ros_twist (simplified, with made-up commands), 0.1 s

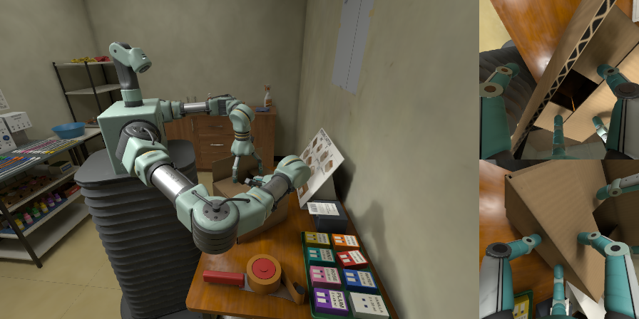R 420 -254 178, -19 62 -76, 72 62 33, 66, tips 0 -40 146, 37 19 147, -36 19 147. L 402 -103 212, -1 0 -100, 98 -22 -1, 130, tips 0 73 147, 66 -38 147, -60 -36 148. Base. Camera 182 -881 662, 23 87 -44, 96 -27 -3

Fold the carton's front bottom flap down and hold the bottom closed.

right_twist: {linear: {x: 0.000, y: 0.000, z: 0.000}, angular: {x: 0.00, y: 0.00, z: 0.00}}
right_gripper: {position: 0.051}
right_thumb: {thumb_x: 0.000, thumb_y: 0.010, thumb_z: 0.000}
right_index: {index_x: 0.028, index_y: 0.024, index_z: 0.009}
right_middle: {middle_x: 0.000, middle_y: 0.000, middle_z: 0.000}
left_twist: {linear: {x: -0.054, y: -0.074, z: 0.133}, angular: {x: 0.00, y: 0.00, z: 0.00}}
left_gripper: {position: 0.133}
left_thumb: {thumb_x: 0.000, thumb_y: 0.021, thumb_z: -0.006}
left_index: {index_x: 0.000, index_y: 0.000, index_z: 0.000}
left_middle: {middle_x: -0.029, middle_y: -0.005, middle_z: -0.009}
cmd_vel: {linear: {x: 0.000, y: 0.000}, angular: {z: 0.00}}
